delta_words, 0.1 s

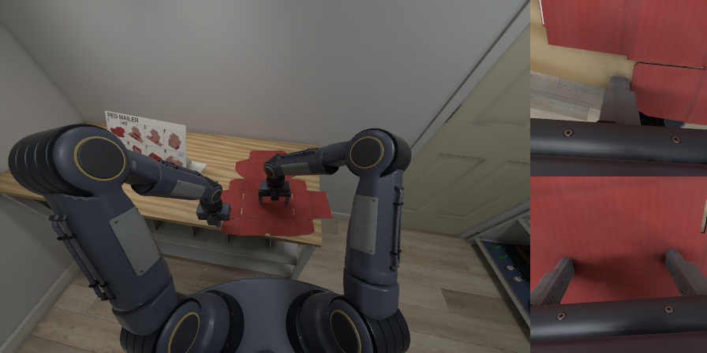R 38 654 427, 0 100 0, 100 0 -1, 100. L -187 656 324, -5 100 0, 100 5 -1, 0. Base. Head 0 49. Camera 669, 0 75 66, 100 0 0

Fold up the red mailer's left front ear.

R right 1 down 8 tipaway 0 open 1 L right 5 away 1 tipaway 0 B500500500
